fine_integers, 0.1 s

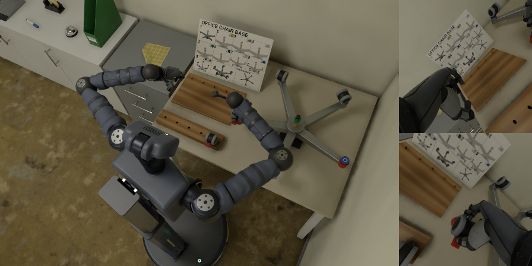R 531 -9 931, -22 -5 -97, 95 21 -23, 47, tips 14 13 124, 23 74 125, 4 76 124, -10 43 56, -22 42 51. L 458 309 993, 0 0 -100, -100 4 0, 28, tips 16 -17 107, 16 -77 107, 6 -43 74, -10 -40 66, -21 -39 60. Base. Camera -111 -508 2300, 29 37 -88, 65 -76 -11
53102,-921,93117,-18658,-23321,2703,4660,1359,1348,12416,2294,7406,12516,403,7609,12417,-997,4312,5561,-2200,4216,5084,45762,30872,99278,21730,-22677,-17,2779,1568,-1726,10681,1615,-7669,10716,608,-4340,7441,-971,-4014,6584,-2139,-3868,5965,0,0,0

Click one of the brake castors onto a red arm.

52874,-938,92409,-18541,-23348,2862,3120,2048,6479,10534,2105,5085,11871,502,5236,11577,-1007,4337,5538,-2164,4220,5096,46059,30940,99177,21711,-22657,-43,2800,1486,-1637,10685,1630,-7696,10756,610,-4323,7374,-975,-4009,6590,-2117,-3871,5970,-17,0,5
